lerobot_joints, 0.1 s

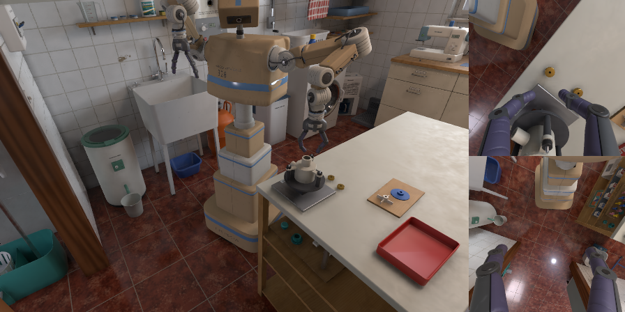R joints 147 0 -108 82 -84 58 75, 336 -84 385, 0 0 -100, 0 100 0, 126, tips 0 -74 146, 0 74 147. L joints 4 110 -22 125 -63 6 56, 224 505 110, 1 0 -100, -41 91 0, 38, tips 0 27 146, 0 -27 146. Torso joints 517. Base. Camera 1150 822 702, -66 -52 -55, -60 80 -5
{"right_j1.pos": 146.7, "right_j2.pos": 0.0, "right_j3.pos": -108.2, "right_j4.pos": 81.8, "right_j5.pos": -84.1, "right_j6.pos": 57.5, "right_j7.pos": 75.3, "right_grip.pos": 100, "right_thumb_x.pos": 0.0, "right_thumb_y.pos": -74.4, "right_thumb_z.pos": 146.1, "right_index_x.pos": 0.0, "right_index_y.pos": 73.6, "right_index_z.pos": 146.7, "left_j1.pos": 4.1, "left_j2.pos": 110.4, "left_j3.pos": -22.3, "left_j4.pos": 125.2, "left_j5.pos": -62.6, "left_j6.pos": 5.5, "left_j7.pos": 56.0, "left_grip.pos": 30, "left_thumb_x.pos": 0.0, "left_thumb_y.pos": 27.3, "left_thumb_z.pos": 145.8, "left_index_x.pos": 0.0, "left_index_y.pos": -26.9, "left_index_z.pos": 146.5, "t1.pos": 516.9, "forward.pos": 0.0, "left.pos": 0.0, "turn_left.pos": 0.0}

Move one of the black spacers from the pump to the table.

{"right_j1.pos": 146.8, "right_j2.pos": -0.2, "right_j3.pos": -108.4, "right_j4.pos": 81.4, "right_j5.pos": -84.2, "right_j6.pos": 57.7, "right_j7.pos": 75.0, "right_grip.pos": 100, "right_thumb_x.pos": 0.0, "right_thumb_y.pos": -74.4, "right_thumb_z.pos": 146.1, "right_index_x.pos": 0.0, "right_index_y.pos": 73.6, "right_index_z.pos": 146.8, "left_j1.pos": -8.0, "left_j2.pos": 116.0, "left_j3.pos": -4.2, "left_j4.pos": 119.3, "left_j5.pos": -65.4, "left_j6.pos": 15.3, "left_j7.pos": 47.0, "left_grip.pos": 30, "left_thumb_x.pos": 0.0, "left_thumb_y.pos": 27.7, "left_thumb_z.pos": 145.8, "left_index_x.pos": 0.0, "left_index_y.pos": -27.3, "left_index_z.pos": 146.4, "t1.pos": 516.1, "forward.pos": -0.1, "left.pos": 0.0, "turn_left.pos": 0.0}
